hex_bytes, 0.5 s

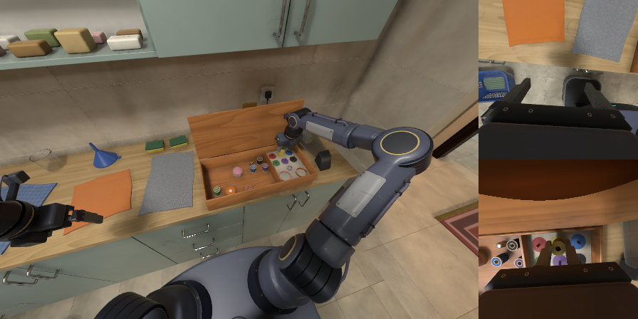R 218 570 575, -7 97 25, 96 0 28, 25. L -444 436 149, -7 97 25, 96 0 29, 110. Base. Head -16 49. Camera 657, 0 75 66, 100 0 0

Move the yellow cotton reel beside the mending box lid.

7E07FF87C800800800CE9800800800800800800000800800800800800
